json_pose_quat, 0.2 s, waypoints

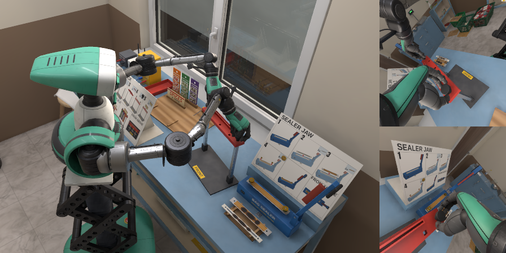R 621 -30 323, 0 0 -100, 78 -63 0, 26, tips 14 25 124, 24 68 125, 6 65 125, -10 41 57, -22 41 52. L 538 206 323, 0 0 -100, -5 100 0, 25, tips 14 -25 124, 25 -67 126, 6 -64 125, -10 -41 56, -22 -42 51. Base. Camera 202 -1042 1317, 14 73 -66, 99 -15 4
{"right": {"position": [0.621, -0.030, 0.323], "rotation": [0.001, 0.902, 0.432, 0.000], "gripper": 0.026, "thumb": [0.014, 0.025, 0.124], "index": [0.024, 0.068, 0.125], "middle": [0.006, 0.065, 0.125], "ring": [-0.010, 0.041, 0.057], "little": [-0.022, 0.041, 0.052]}, "left": {"position": [0.538, 0.206, 0.323], "rotation": [0.000, -0.023, 1.000, -0.001], "gripper": 0.025, "thumb": [0.014, -0.025, 0.124], "index": [0.025, -0.067, 0.126], "middle": [0.006, -0.064, 0.125], "ring": [-0.010, -0.041, 0.056], "little": [-0.022, -0.042, 0.051]}, "base": [0.000, 0.000, 0.000]}

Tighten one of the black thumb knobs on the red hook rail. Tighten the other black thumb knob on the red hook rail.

{"right": {"position": [0.620, -0.030, 0.323], "rotation": [-0.001, 0.760, 0.650, 0.001], "gripper": 0.031, "thumb": [0.014, 0.023, 0.124], "index": [0.024, 0.070, 0.125], "middle": [0.006, 0.068, 0.125], "little": [-0.021, 0.041, 0.051]}, "left": {"position": [0.536, 0.206, 0.323], "rotation": [0.001, -0.283, 0.959, -0.001], "gripper": 0.031, "thumb": [0.015, -0.022, 0.124], "index": [0.025, -0.071, 0.126], "middle": [0.006, -0.068, 0.125], "ring": [-0.010, -0.040, 0.058], "little": [-0.021, -0.041, 0.051]}}
